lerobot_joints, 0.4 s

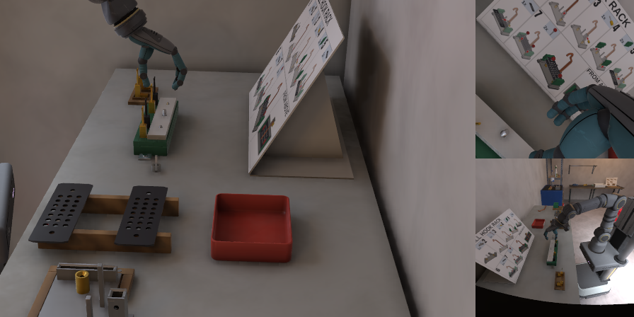R joints 8 -5 17 104 -18 48 32, 484 42 121, -1 -1 -100, 97 -26 0, 43, tips 13 11 105, 20 67 106, 6 67 106. Torso joints 394. Base. Camera 320 -1296 602, 21 88 -43, 97 -22 3
{"j1.pos": 7.7, "j2.pos": -4.9, "j3.pos": 16.8, "j4.pos": 104.4, "j5.pos": -17.9, "j6.pos": 47.7, "j7.pos": 32.4, "grip.pos": 54, "thumb_x.pos": 12.8, "thumb_y.pos": 11.4, "thumb_z.pos": 104.7, "index_x.pos": 20.2, "index_y.pos": 67.3, "index_z.pos": 105.7, "middle_x.pos": 5.9, "middle_y.pos": 67.3, "middle_z.pos": 105.6, "t1.pos": 393.7, "forward.pos": 0.0, "left.pos": 0.0, "turn_left.pos": 0.0}

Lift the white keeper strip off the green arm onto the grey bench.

{"j1.pos": 5.6, "j2.pos": 0.4, "j3.pos": 20.4, "j4.pos": 112.2, "j5.pos": -29.0, "j6.pos": 38.1, "j7.pos": 47.9, "grip.pos": 54, "thumb_x.pos": 12.9, "thumb_y.pos": 12.0, "thumb_z.pos": 104.7, "index_x.pos": 20.2, "index_y.pos": 67.5, "index_z.pos": 105.7, "middle_x.pos": 5.9, "middle_y.pos": 67.4, "middle_z.pos": 105.6, "t1.pos": 393.7, "forward.pos": 0.0, "left.pos": 0.1, "turn_left.pos": 0.0}
